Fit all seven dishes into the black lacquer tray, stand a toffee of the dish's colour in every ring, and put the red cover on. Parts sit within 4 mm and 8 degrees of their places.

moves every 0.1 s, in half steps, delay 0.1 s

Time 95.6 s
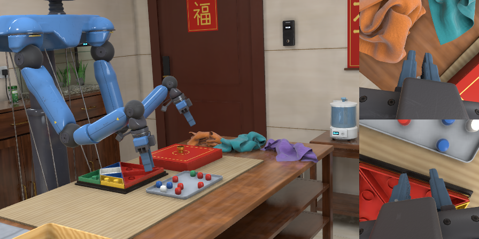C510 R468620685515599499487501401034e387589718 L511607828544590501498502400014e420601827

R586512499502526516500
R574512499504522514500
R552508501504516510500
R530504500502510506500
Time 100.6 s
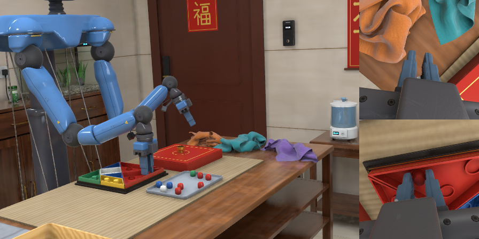C510 R461629701500600500443500418026e387591725 L511607828544590501498502400014e420601827

hold
hold
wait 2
R500486500
R500472500
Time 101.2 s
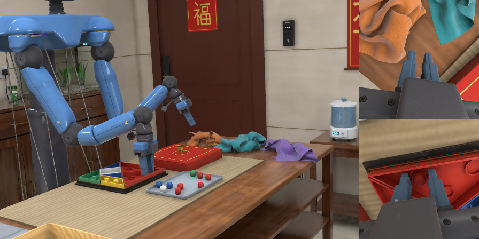C510 R461629701500600500443500418030e387591725 L511607828544590501498502400014e420601827

R508462492498500496500
R518458478496502492504
R537472455494502492500
R553490435494500492500
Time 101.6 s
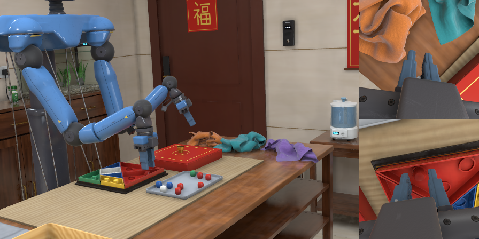C510 R463622699503600498443501418030e389589723 L511607828544590501498502400014e420601827

R565498423492500488500
R571500415488500484500
R571504415488502484500
R571506415488502484500
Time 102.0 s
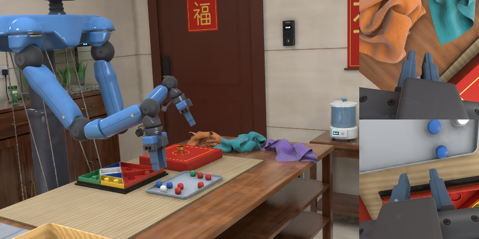C510 R476620683512599492443500418034e398582717 L511607828544590501498502400014e420601827

R565506421488500486500
R557508431490500488500
R543508451494500490500
R526504470496500492500
